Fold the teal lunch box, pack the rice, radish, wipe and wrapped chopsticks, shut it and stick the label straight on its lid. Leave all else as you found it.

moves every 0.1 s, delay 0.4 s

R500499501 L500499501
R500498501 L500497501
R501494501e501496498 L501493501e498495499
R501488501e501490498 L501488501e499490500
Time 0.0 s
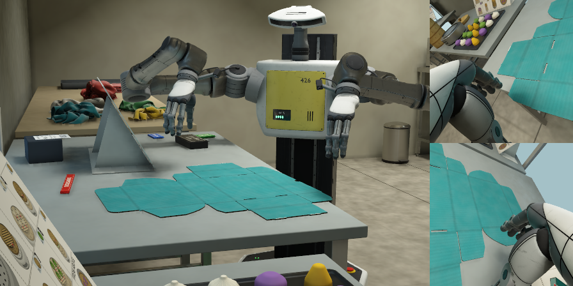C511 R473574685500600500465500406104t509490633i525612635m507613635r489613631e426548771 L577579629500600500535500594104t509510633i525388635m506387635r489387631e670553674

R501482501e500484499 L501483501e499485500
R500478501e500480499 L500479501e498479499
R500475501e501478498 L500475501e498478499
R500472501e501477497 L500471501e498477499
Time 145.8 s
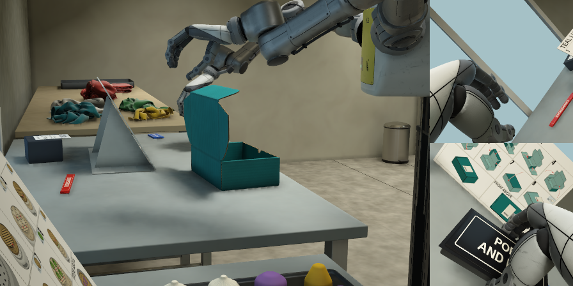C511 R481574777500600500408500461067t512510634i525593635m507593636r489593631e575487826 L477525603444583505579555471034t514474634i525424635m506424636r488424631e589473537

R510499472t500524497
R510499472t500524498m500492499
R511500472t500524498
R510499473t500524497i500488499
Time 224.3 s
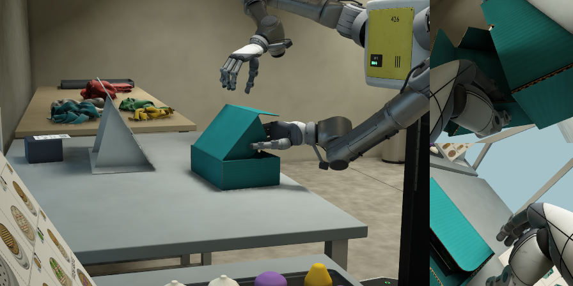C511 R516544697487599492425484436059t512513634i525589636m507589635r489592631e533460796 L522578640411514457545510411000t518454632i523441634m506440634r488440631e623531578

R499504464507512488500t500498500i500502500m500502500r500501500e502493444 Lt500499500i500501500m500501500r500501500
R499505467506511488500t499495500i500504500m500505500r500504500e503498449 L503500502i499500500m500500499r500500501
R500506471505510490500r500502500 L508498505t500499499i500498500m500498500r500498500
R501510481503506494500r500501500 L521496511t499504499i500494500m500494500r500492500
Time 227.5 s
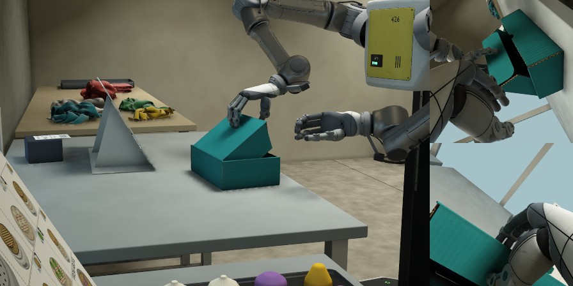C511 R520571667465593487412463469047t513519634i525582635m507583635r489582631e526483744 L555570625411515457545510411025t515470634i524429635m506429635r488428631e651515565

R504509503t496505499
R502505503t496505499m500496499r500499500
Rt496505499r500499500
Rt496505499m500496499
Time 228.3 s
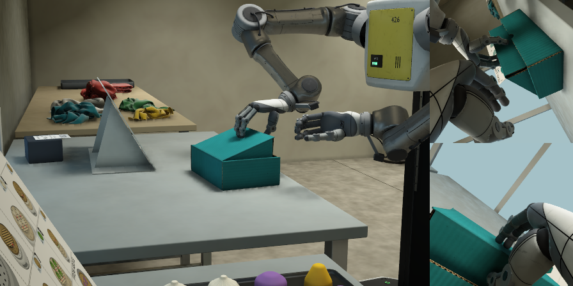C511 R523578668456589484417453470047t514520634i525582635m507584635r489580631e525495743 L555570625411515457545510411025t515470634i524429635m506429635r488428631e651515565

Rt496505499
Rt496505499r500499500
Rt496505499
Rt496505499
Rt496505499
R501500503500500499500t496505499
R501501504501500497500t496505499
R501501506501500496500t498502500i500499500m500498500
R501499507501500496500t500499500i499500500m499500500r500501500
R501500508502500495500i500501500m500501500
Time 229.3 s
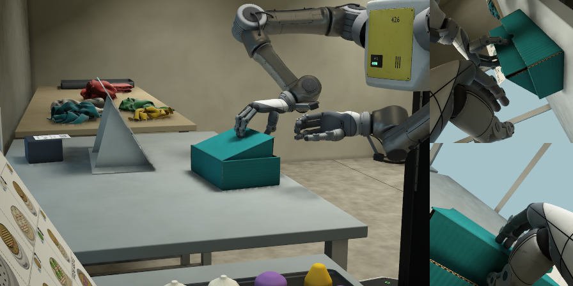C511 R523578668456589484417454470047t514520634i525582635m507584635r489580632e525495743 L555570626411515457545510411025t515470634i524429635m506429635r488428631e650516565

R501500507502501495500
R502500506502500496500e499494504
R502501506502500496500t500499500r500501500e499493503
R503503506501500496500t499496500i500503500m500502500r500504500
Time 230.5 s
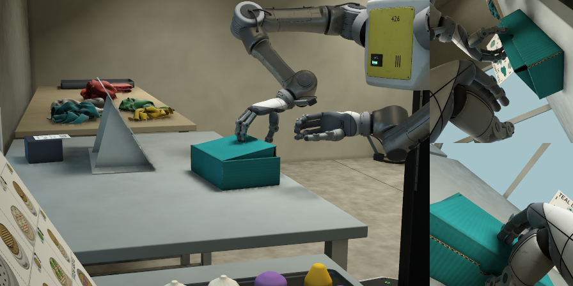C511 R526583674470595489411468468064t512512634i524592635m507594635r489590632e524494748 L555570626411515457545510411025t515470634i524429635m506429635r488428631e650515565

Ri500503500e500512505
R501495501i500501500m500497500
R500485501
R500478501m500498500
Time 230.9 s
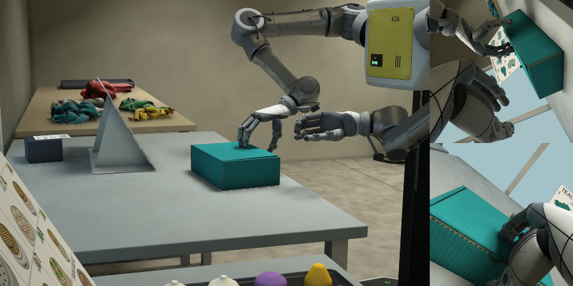C511 R529588675471595489410469468074t511507634i525596635m506600635r489596632e524501749 L555570626411515457545510411025t515470634i524429635m506429635r488428631e650516565

R501475501i500499500m500499500e499482502
R501480501e499484501
R500490501
hold
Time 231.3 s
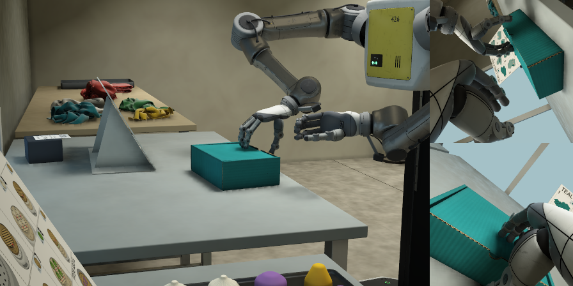C511 R529584675471595489410469468075t511506634i525597635m506597635r489597632e524499751 L555570626411515457545510411025t515470634i524429635m506429635r488428631e650515565

Rm501500500
hold
hold
hold
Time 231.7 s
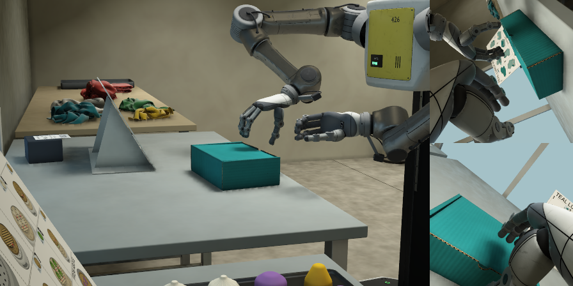C511 R529578675471595489410469469075t511506634i525596635m506597635r489597632e524494752 L555570626411515457545510411025t515470634i524429635m506429635r488428631e651516565

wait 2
R495497509498496498500t500501500i500499500m500499500r500499500 L496497500503500496500
R489493517496492495500t500502500i500498500m500498500 L490496497507500492500
R484490525494489492500t500504500i500498500m500499500r500498500e497481558 L485495496509501490500
R482490528493487491500t500509500i500495500m500498500r500497500e501481567 L483494495511501488500
R480489529492486490500t500501500i500499500m500500501r500498500e507483572 L483494493512501487500
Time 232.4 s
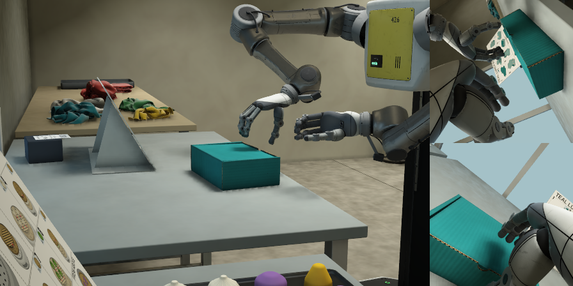C511 R529578675472595488410469468075t511506634i525596635m507597635r489597632e523494755 L555570626411516457545510411025t515470634i524429635m506429635r488428631e650515565

R480488529492486490500t500504500i500497500m500497500r500498500e512486572 L483494492512501486500
R480488529492486490500t500498500i501500500e517492566 L482494492512501486500
R480488529491486490500t500499500i500498500m500499500e520497560 L482494493513501487500
R479488529491486490500t499500500i500499500r500498500 L482494492513501487500
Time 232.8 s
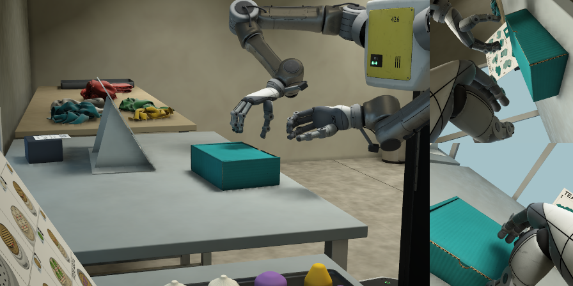C511 R523575684485596477414476455066t512511634i525592635m507595635r489595632e524486781 L548569623415536462546516413025t515470634i524429635m506429635r488428631e649507564

R479488529492486490500t500501500i500498500m500498500r500499500 L481494493512501486500t500499500
R480489529492486489500t500502500m500499500r500497500 L482494497510501485500
R480490530492486489500t500507500i500496500m500498500r500497500 L484493503509501485500
R481491531492487491500t500502500i500498500m500498500 L486492511508501484500
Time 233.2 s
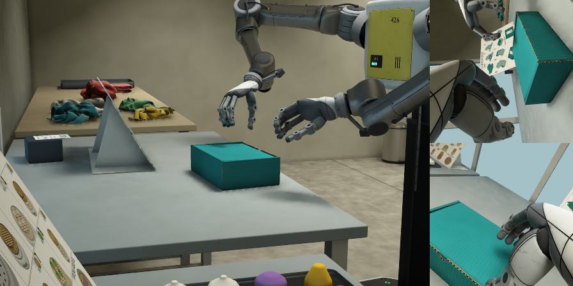C511 R516570694503594466421481442065t512511634i525592635m507593635r489593632e529484802 L541568620423557471548522415025t515470634i524429635m506429635r488428631e648502563

R484492532492488493500t500502500i500498500r500497500 L487491517506501483500
R490495536493490498500t500507500i499495500m500496500 L488490520504501483500
R498500540495493503500t500501500i500498500m500497500r500497500 L489490522504501483500i500501500m501501500r500501500
R507505545496496507500i500499500m500499500 L490490522504501482500
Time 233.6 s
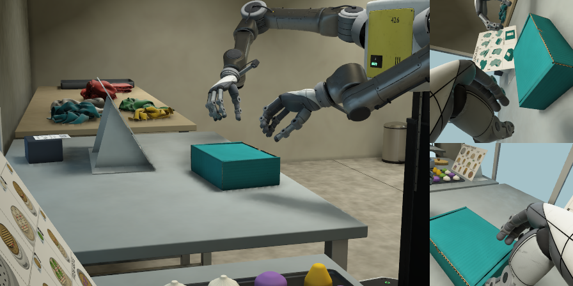C511 R508566705525588459432485428061t512513634i525589635m507592635r489590632e538488819 L534567619438576483552524418025t515470634i524429635m506429635r488428631e643497564

R513508548497497511500t500504500i500497500m500498500r500497500 L490490521504501482500e461473523
R514510550497498513500t500501500i500499500r500498500 L489490521504501482500e463481523
R515511550497498513500t500502500i500498500m500495500r500497500 L489491521504501482500e464488524
R515512550497498513500t500502500i500498500m500499500 L490493519503501485500
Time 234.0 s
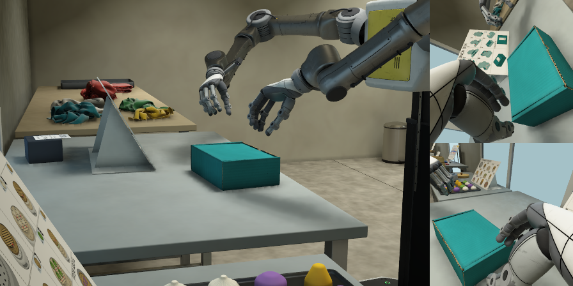C511 R503564723533583455444479420052t513518634i525585635m507588635r489587632e548496834 L528564629462592491556515419024t515469634i524429635m507429635r488428631e621477573

R515511549497499513500t500507499i500495500m500499500r500497500 L492495515502501488500
R516511549497499513500t500501500i500498500m500498500 L495495510502500491500
R516511549497499514500t500502500i500499500m500498500r500497500 L498496505501500495500
R514509545498501513500t500506499i500496499m500496499 L500498502
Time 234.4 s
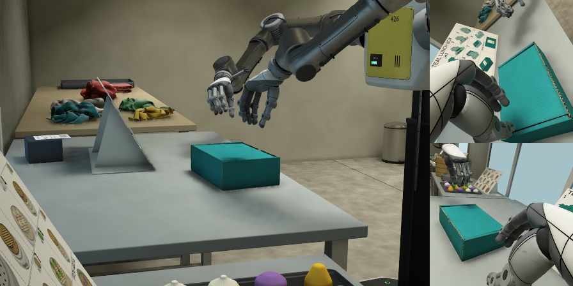C511 R509569745518586452452465419048t513519634i525583635m507585635r489584632e565498848 L524560639488599498558505419024t515469634i524430635m507429635r488429631e607470582

R512507541498505512500t500501500i500498500m500498500r500498500
R509503536497509510500i500501500m499500500e528493512
R507501532496512509500t500502500i500499500m500499500r500498500
R506500530496514510500t500499500i500499500m500499500
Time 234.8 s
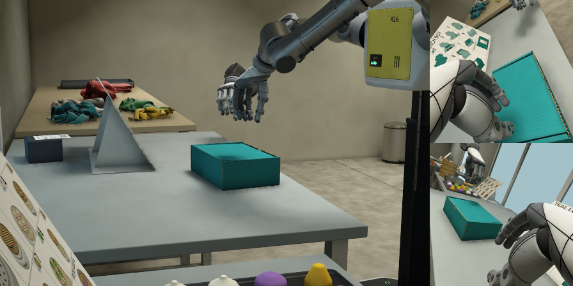C511 R514573767501586448462452421042t514523634i525580635m507583635r489581632e581495857 L522559643500600500558500418024t515469634i524430635m507429635r488429631e603468587

R506499528496516510500t500501500i500497500m500495500r500497500
R506499528496516509500
R505499528496516509500t500502500i500498500m500495500r500498500
R504498528496516509500t500502500m500501500
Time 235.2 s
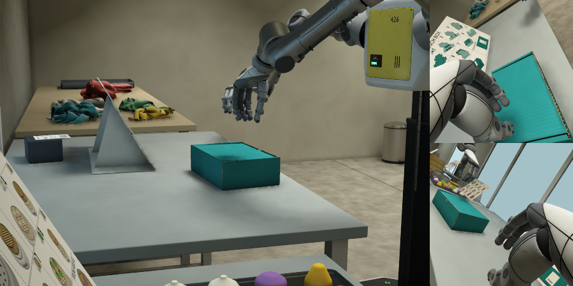C511 R516574782480581445459442429038t514526634i525578635m506581635r489579632e593492862 L522559643500600500558500418024t515469634i524430635m507429635r488429631e602468587

R505498528495516509500t500508498i500496499m500499499r500498500
R505498528495516509500t500501500i500498500m500497500
R505499527496516509500t500501500m500499500r500497500
R504499526496515509500t500508499i499496500m500497500e540535495
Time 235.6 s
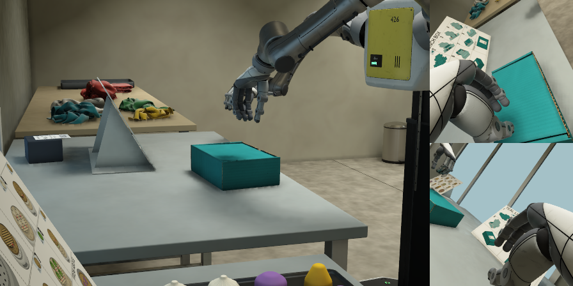C511 R516574793459574447454433442034t515526634i525576635m506577635r489576632e605497865 L522559643500600500558500418024t515469634i524430635m507429635r488429631e602469587

R504499525496515509500t500500501i500499501m500499501e535533492
R504499522496513508500i500501500m500500501
R503499517497511507500t500502500i500497500m500498500
R502499509t500499500i500499500m500499500
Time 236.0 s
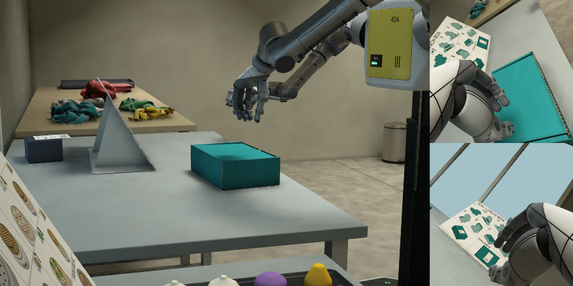C511 R517573807436563456451422460029t515529633i525573635m506575635r489573632e630514866 L522559643500600500558500418024t515469634i524430635m507429635r488429631e602469587

Rm500498500
hold
hold
hold
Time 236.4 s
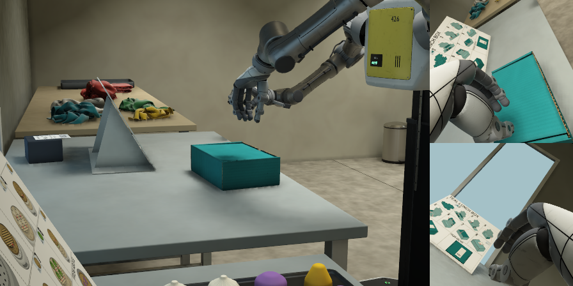C511 R518572816423554465454416472026t515531634i524572635m506574636r489573632e639523863 L522559643500600500558500418024t515469634i524430635m507429635r488429631e602469587

hold
L502499498
R501498498 L503500497
hold
hold
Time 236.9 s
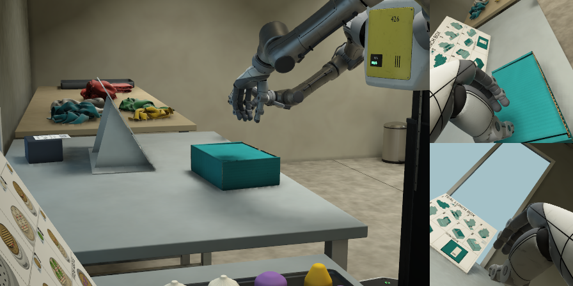C511 R518572817422553466454415473025t515530634i524571635m506572636r489573632e640524863 L522559643500600500558500418024t515469634i524430635m507429635r488429631e602468587

hold
B501499501
B504494503
B510487507
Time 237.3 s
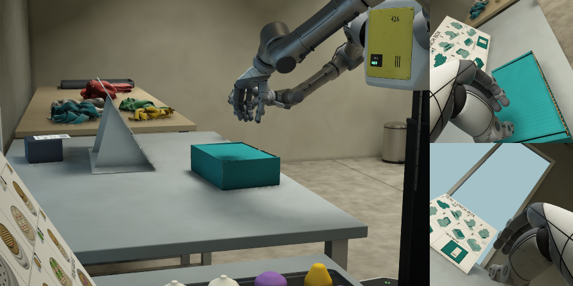C511 R518572816422553466454415473025t515530634i524571635m506572636r489573632e640524863 L522559642500600500558500418024t515469634i524430635m507429635r488429631e603469586

B516480511
B521474514
B526467517
R501499501 B531462521
B535458524
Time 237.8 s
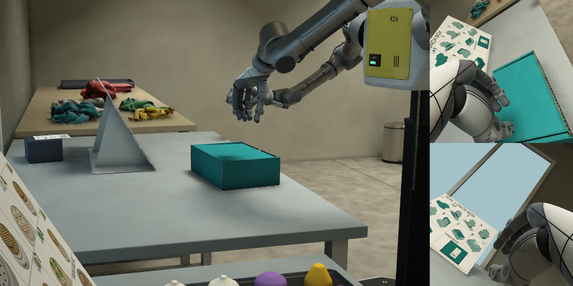C511 R513571816423553465455415472025t515530634i524571635m506572636r489573632e632524866 L520559642499600500559500419024t515469634i524430635m507429635r488429631e600469588

B538454525
B540450527
B542448529
B544446530
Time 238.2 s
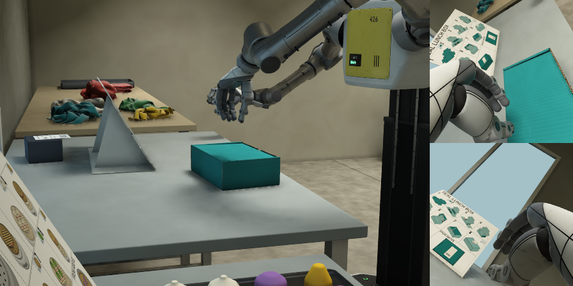C511 R494572817425553461456415470025t515530634i524571635m506572636r489573632e613524871 L509559644500600500563500422024t515469634i524430635m507429635r488429631e593469593

B544446529
B543447528
L502499499501500500500 B542449528
B540452527
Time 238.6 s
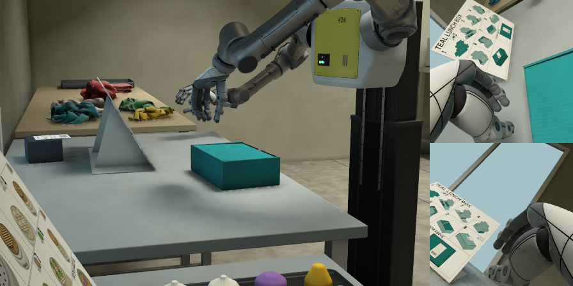C511 R457572816429553454459415466025t515530634i524571635m506572636r489573632e566524882 L490559645500600499570500428024t515469634i524430635m507429635r488429631e575469603

B537454526
B534458523
B529464520
B525469517
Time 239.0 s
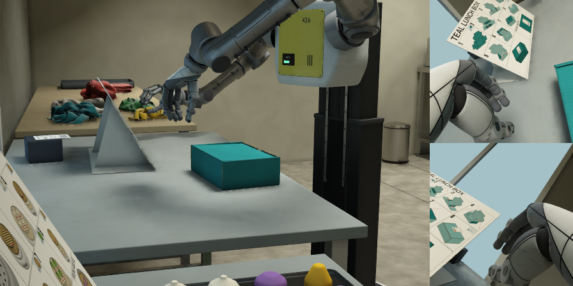C511 R424572812433553448462415462025t515530634i524571635m506572636r489573632e527524887 L470559645500600500576500435024t515469634i524430635m507429635r488429631e561469610

B520475513
B514482510
B508489506
L503498500
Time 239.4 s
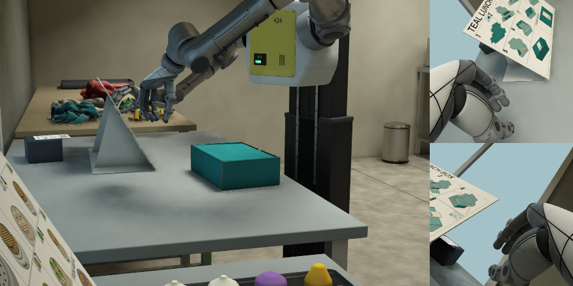C511 R398572807437553444465415460025t515530634i524571635m506572636r489573632e499524889 L456559643500600500580500440024t515469634i524430635m507429635r488429631e550469614

hold
hold
hold
hold
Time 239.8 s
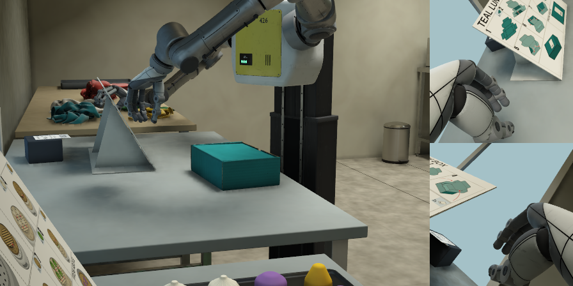C511 R389572805438553442466415459025t515530634i524571635m506572636r489573632e490524889 L451559642500600500581500442024t515469634i524430635m507429635r488429631e546469615

hold
hold
hold
hold
